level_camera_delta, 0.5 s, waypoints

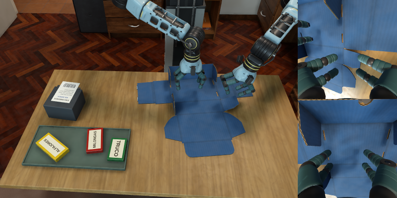R 150 745 792, 1 100 0, 100 -1 6, 75, tips 19 -45 131, 19 46 131, -19 46 130, -19 -45 131. L 314 747 738, -32 95 -2, 94 32 7, 39, tips 19 28 113, 19 -27 113, -19 -28 113, -19 27 112. Base. Camera 802, -2 73 69, 100 2 0

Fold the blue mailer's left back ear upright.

R503549505500500500501t500500501i500500500m500500500r500500500 L522533479499500508494t500499499i500501498m500501499r500499498 B500500500
